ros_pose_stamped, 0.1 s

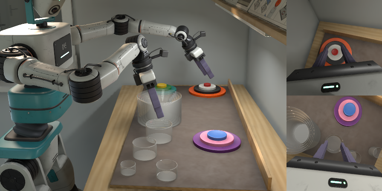R 510 -91 123, 28 6 -96, 22 -98 0, 54. L 723 483 107, 52 21 -83, 38 -92 0, 56. Base. Camera 597 -1339 603, -11 94 -32, 99 11 -2
right_pose: {position: {x: 0.5101, y: -0.0907, z: 0.1225}, orientation: {x: -0.983, y: -0.109, z: -0.146, w: 0.015}}
right_gripper: {position: 0.0544}
left_pose: {position: {x: 0.7227, y: 0.4830, z: 0.1073}, orientation: {x: -0.938, y: -0.187, z: -0.287, w: 0.055}}
left_gripper: {position: 0.0559}
base: {forward: 0.0000, left: 0.0000, turn_left: 0.000}

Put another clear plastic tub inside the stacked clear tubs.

right_pose: {position: {x: 0.5108, y: -0.0913, z: 0.0960}, orientation: {x: -0.983, y: -0.109, z: -0.145, w: 0.015}}
left_pose: {position: {x: 0.7228, y: 0.4824, z: 0.1073}, orientation: {x: -0.938, y: -0.186, z: -0.287, w: 0.054}}
